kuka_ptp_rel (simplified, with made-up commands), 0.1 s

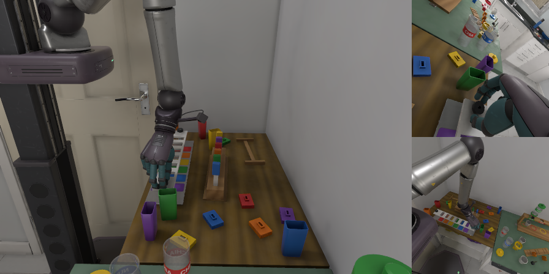R joints 30 69 10 111 83 -47 -2, 351 -224 72, 0 0 -100, -31 -95 0, 28, tips 15 26 124, 24 68 125, 6 68 125, -10 40 62, -22 40 55. Torso joints 945. Camera 438 -843 493, 4 91 -42, 100 -4 1

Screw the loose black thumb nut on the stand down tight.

PTP_REL {A1 -0.02, A2 0.19, A3 -2.20, A4 2.50, A5 -12.84, A6 -0.45, A7 3.12}
GRIP(28.6)
SET_ring({ring_x 0.1, ring_y -0.2, ring_z 1.1})
